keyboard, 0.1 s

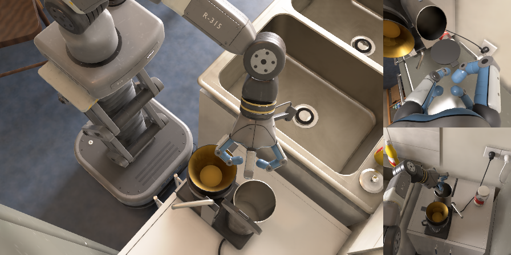R 103 695 188, -5 76 -64, -19 -64 -75, 5, tips 0 0 123, 19 0 91, 0 19 91, -19 0 91. Camera 1872, 0 93 38, 100 0 0

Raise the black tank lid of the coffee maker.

> a7 r8 w9 x1
